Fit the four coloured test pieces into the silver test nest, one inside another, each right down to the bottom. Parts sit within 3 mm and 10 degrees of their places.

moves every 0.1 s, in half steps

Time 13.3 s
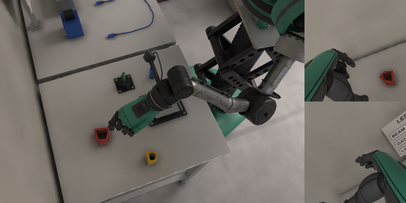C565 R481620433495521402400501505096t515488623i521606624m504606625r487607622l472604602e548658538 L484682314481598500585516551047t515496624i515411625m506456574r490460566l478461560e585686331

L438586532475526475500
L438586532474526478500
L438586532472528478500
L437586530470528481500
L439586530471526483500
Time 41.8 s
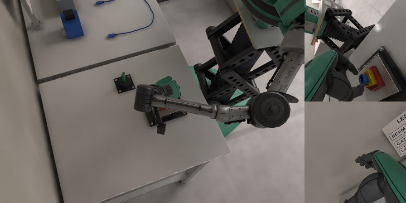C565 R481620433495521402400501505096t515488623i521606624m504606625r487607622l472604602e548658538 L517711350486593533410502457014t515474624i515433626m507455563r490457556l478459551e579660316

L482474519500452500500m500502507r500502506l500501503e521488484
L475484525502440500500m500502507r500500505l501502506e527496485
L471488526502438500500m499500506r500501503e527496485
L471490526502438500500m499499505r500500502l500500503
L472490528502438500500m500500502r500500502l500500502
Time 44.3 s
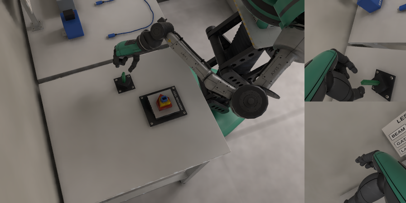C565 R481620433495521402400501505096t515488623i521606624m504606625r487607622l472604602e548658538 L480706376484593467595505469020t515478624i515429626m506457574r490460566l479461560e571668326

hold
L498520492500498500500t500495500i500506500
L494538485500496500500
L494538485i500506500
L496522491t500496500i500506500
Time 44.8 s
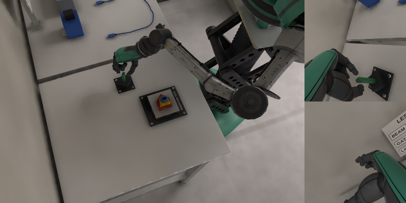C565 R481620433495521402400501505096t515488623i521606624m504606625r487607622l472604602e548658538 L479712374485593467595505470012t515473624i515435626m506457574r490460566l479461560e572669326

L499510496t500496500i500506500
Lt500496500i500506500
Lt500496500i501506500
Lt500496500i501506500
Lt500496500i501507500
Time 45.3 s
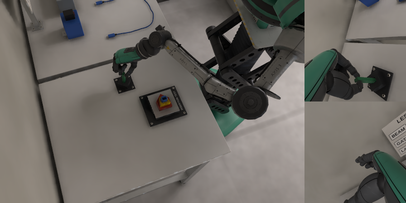C565 R481620433495521402400501505096t515488623i521606624m504606625r487607622l472604602e548658538 L479713373485593466595505470001t515467624i516444626m506457574r490460566l479461560e573670326

Lt500496500i501506499
Lt500499500i500504499
Lt501495498i501506498m500500499r500500499
Lt501490497i501509497m500500497r500500497l500500497
Lt501487496i502512496
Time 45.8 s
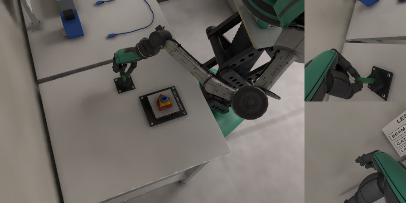C565 R481620433495521402400501505096t515488623i521606624m504606625r487607622l472604602e548658538 L479713373485593466595505470000t515465624i516447626m506457572r490460564l479461558e573670326

Lt501488496m500500497l501501499
Li502512495r500500499l501501499
hold
Ll501501500
Li502511496
Lt501489497
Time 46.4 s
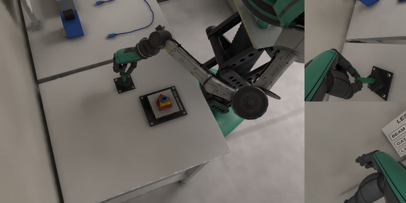C565 R481620433495521402400501505096t515488623i521606624m504606625r487607622l472604602e548658538 L479713373485593466595505470000t515465624i516447626m506457570r490460563l480462557e573670326

hold
hold
hold
hold
L500482500
L503464497500502500500e497480488
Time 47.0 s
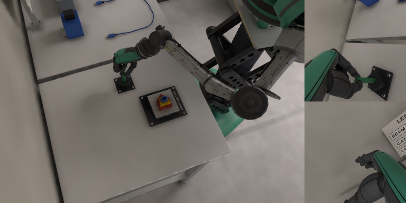C565 R481620433495521402400501505096t515488623i521606624m504606625r487607622l472604602e548658538 L479712373485593467595505470000t515465624i517447626m506457570r490460563l480462557e573670326

L519444487500514500500
L541434473500530498500
L564440459500544498500
L580452449500550500500
L587462443500554500500
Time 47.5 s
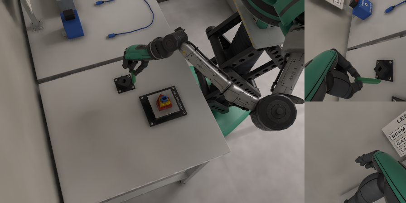C565 R481620433495521402400501505096t515488623i521606624m504606625r487607622l472604602e548658538 L491698366476593471583505445000t515465624i517447626m506457570r490460563l480462557e586659312

L589468443500556498500
L589474443500556498500
L587480443500554498500
L572492451500546498500
L557504463502536500500
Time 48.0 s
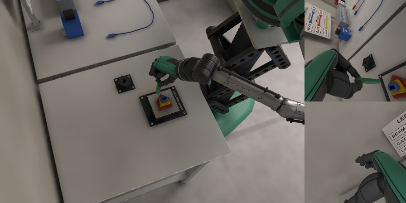C565 R481620433495521402400501505096t515488623i521606624m504606625r487607622l472604602e548658538 L513692353466593484549503413000t515465624i517447626m506457570r490460563l480462557e613642303

L532514478502524500500
L514518488500512498500
L503514497
L500506500501502498500
hold
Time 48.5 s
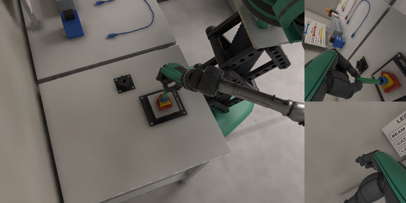C565 R481620433495521402400501505096t515488623i521606624m504606625r487607622l472604602e548658538 L517695351465593489539503408000t515465624i517447626m506457570r490460563l480462557e617639303

L502500500500500500500
hold
hold
L500502500504498499500
L500506498506498500500
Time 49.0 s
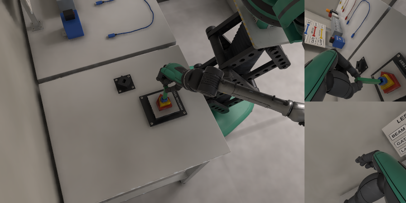C565 R481620433495521402400501505096t515488623i521606624m504606625r487607622l472604602e548658538 L517695351465593489539504408000t515465624i517447626m506457570r490460563l480462557e618639303

L500506498
L502506500
hold
L500504502
L500506500
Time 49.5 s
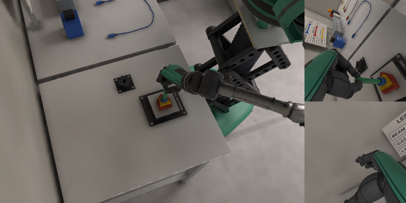C565 R481620433495521402400501505096t515488623i521606624m504606625r487607622l472604602e548658538 L517697350465593491540506408000t515465624i517447626m506457570r490460563l480462557e618639303

L500508500
L500506500
hold
hold
hold
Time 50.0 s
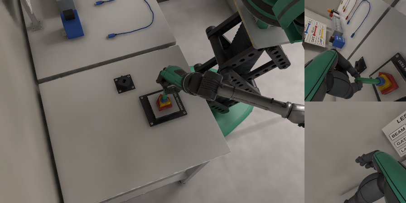C565 R481620433495521402400501505096t515488623i521606624m504606625r487607622l472604602e548658538 L517698350465593491540506408000t515465624i517447626m506457570r490460563l480462557e618639303

L500516500
L500532500
L502542501
L500542500
L500542500
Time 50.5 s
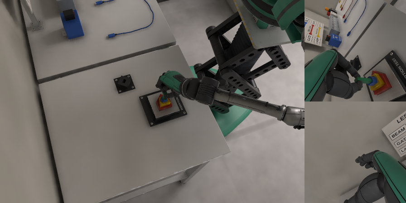C565 R481620433495521402400501505096t515488623i521606624m504606625r487607622l472604602e548658538 L517707350465593491540506408000t515465624i517447626m506457570r490460563l480462557e617642303

L500538500
L502526500
L500514500
hold
hold
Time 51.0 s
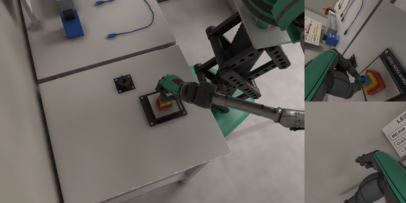C565 R481620433495521402400501505096t515488623i521606624m504606625r487607622l472604602e548658538 L517712350465593491540506408000t515465624i517447626m506457570r490460563l480462557e615644303

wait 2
L502500500t501492498i501509497l500501500
Lt500497499i500503499
Lt500501500i500499500l500499500
L500494500t500501500i500499500l500499500
L500478500t500502500i500498500
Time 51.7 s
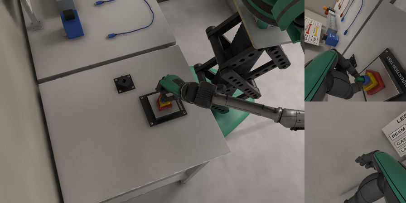C565 R481620433495521402400501505096t515488623i521606624m504606625r487607622l472604602e548658538 L517712350465593491540506408000t515466624i516445626m506457570r490460563l479462557e616643303

L503458495502496500500t500502500i500498500
L515444471500482500500t500505500i499493500m500500501r500500501
L529438443500468500500t501510500i499487499m500500502r500500502l500500501
L539440426500462500500t501515500i499483499m500500502
L543448423500462500500t500513500i499486500m500500502r500500502e575434518
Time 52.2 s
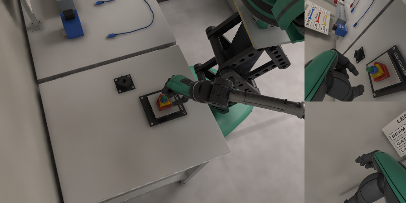C565 R481620433495521402400501505096t515488623i521606624m504606625r487607622l472604602e548658538 L523698340467593484556506418017t515476624i515433625m506457572r490460564l479462558e627631304

L535460435500468500500t500506500m500500502l500499501
L523472453500476500500i500497500
L512486474500488498500r500500501
L504496491500496498500
hold
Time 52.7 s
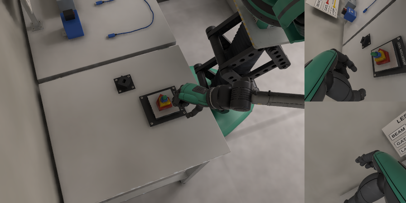C565 R481620433495521402400501505096t515488623i521606624m504606625r487607622l472604602e548658538 L529692330470593479570506429027t515483624i515424625m506457574r490460566l478461559e637623308

hold
hold
hold
hold
hold
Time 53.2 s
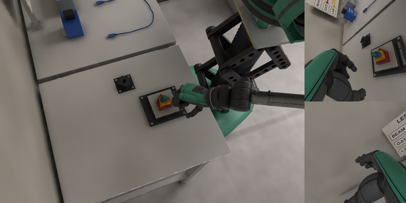C565 R481620433495521402400501505096t515488623i521606624m504606625r487607622l472604602e548658538 L529692330470593479570506429027t515483624i515424625m506457574r490460566l478461559e636623308

hold
hold
hold
hold
hold
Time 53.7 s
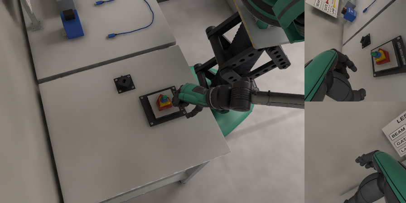C565 R481620433495521402400501505096t515488623i521606624m504606625r487607622l472604602e548658538 L529692330470593479570506429027t515483624i515424625m506457574r490460566l478461559e636623308

done
